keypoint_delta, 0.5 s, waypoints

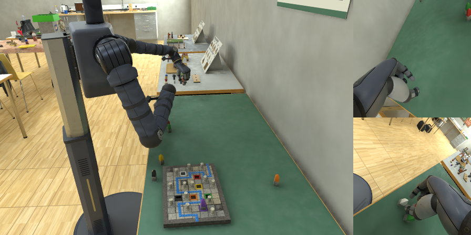R -114 649 1248, 1 100 -1, -46 1 89, 10, tips 15 30 125, 15 64 126, 7 44 74, -10 40 66, -21 39 59. L 23 590 1666, 0 100 0, -70 0 71, 8, tips 15 -30 124, 15 -64 126, 6 -43 74, -10 -40 66, -21 -39 60. Base. Camera 732, -2 46 89, 100 3 0

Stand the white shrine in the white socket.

R498509508503501498497500506t500500500i500499500m500500500r500500500l500500500 L500500499t500500500i500500500m500500500r500500500l500500500 B500500500
